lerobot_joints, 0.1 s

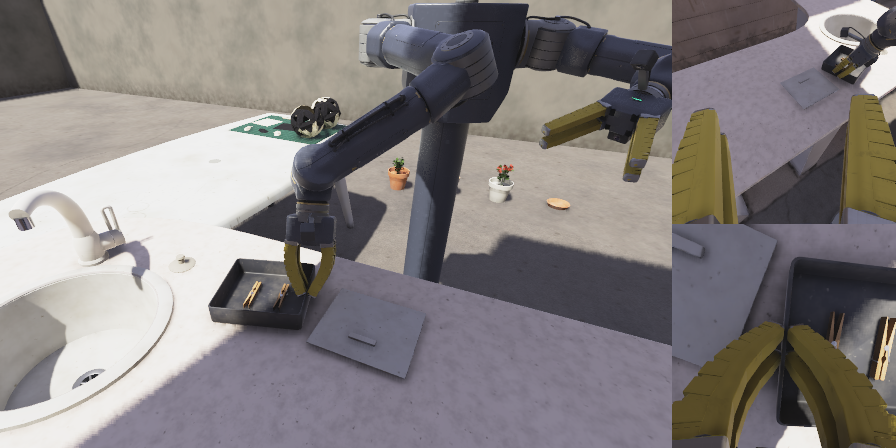R joints 90 -23 121 97 -39 -64 109, 667 -368 26, 43 -2 -90, -5 -100 0, 1. L joints 77 52 -78 122 69 -38 -136, 613 88 306, 54 -74 -41, -78 -62 11, 110. Camera 1198 -276 498, -86 -6 -50, -7 100 1
{"right_j1.pos": 90.4, "right_j2.pos": -23.5, "right_j3.pos": 121.3, "right_j4.pos": 97.4, "right_j5.pos": -38.7, "right_j6.pos": -64.0, "right_j7.pos": 109.0, "right_grip.pos": 0, "left_j1.pos": 76.8, "left_j2.pos": 52.4, "left_j3.pos": -77.8, "left_j4.pos": 122.0, "left_j5.pos": 69.3, "left_j6.pos": -38.2, "left_j7.pos": -136.4, "left_grip.pos": 100}

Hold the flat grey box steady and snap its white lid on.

{"right_j1.pos": 90.3, "right_j2.pos": -23.7, "right_j3.pos": 121.2, "right_j4.pos": 97.3, "right_j5.pos": -39.1, "right_j6.pos": -63.7, "right_j7.pos": 109.3, "right_grip.pos": 0, "left_j1.pos": 76.8, "left_j2.pos": 52.4, "left_j3.pos": -77.8, "left_j4.pos": 122.0, "left_j5.pos": 69.3, "left_j6.pos": -38.2, "left_j7.pos": -136.4, "left_grip.pos": 100}
